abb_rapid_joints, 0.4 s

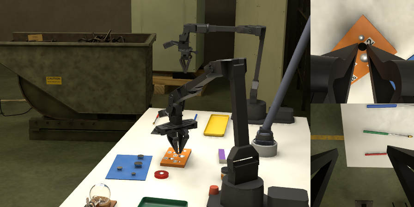R joints 0 -6 95 -1 89 -4, 396 -471 230, 3 -1 -100, -8 100 -1, 66. L joints 47 10 111 3 58 -4, 309 192 57, -2 -4 -100, 76 65 -4, 12. Camera 16 1819 678, 22 -94 -26, -97 -23 0
T_ROB_R: MoveAbsJ [0.2,-5.5,95.3,-0.7,88.7,-4.3], vmax, fine, tool0;
T_ROB_R: g_MoveTo 66.0;
T_ROB_L: MoveAbsJ [46.8,10.1,110.5,2.9,58.5,-4.4], vmax, fine, tool0;
T_ROB_L: g_MoveTo 11.5;

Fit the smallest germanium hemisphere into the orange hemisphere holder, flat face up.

T_ROB_L: MoveAbsJ [47.3,12.0,112.3,2.8,54.8,-3.7], vmax, fine, tool0;
T_ROB_L: g_MoveTo 10.7;
